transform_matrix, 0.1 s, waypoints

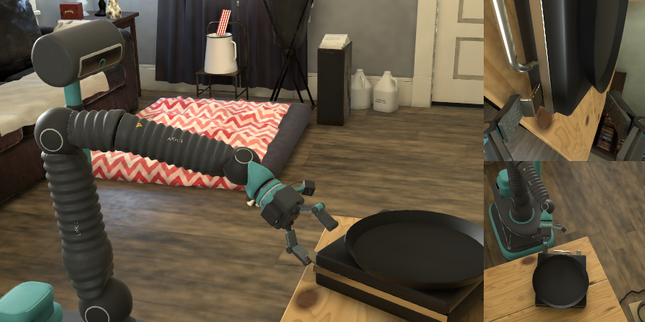R 568 -23 64, 80 -33 -50, 46 -20 86, 96. Camera 818 -1187 712, -31 88 -37, 95 32 -3
matrix: 0.388 0.465 0.796 0.568 0.922 -0.197 -0.335 -0.023 0.001 0.863 -0.504 0.064; gripper: 0.096

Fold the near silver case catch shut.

matrix: 0.389 0.463 0.797 0.576 0.921 -0.197 -0.335 -0.027 0.002 0.864 -0.503 0.080
